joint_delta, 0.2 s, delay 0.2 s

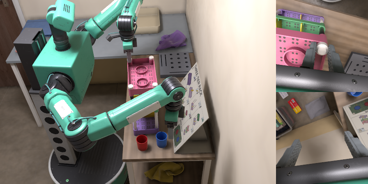R joints 114 52 -96 80 -78 105 -147, 636 -396 339, -1 0 -100, 6 100 0, 88. L joints 124 26 -88 117 125 -91 103, 385 37 359, -1 0 -100, -19 98 0, 23. Torso joints 567. Base. Camera 677 -1195 1269, -15 72 -67, 99 15 -7

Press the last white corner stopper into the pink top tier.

L500497498503495502504519 B500500500
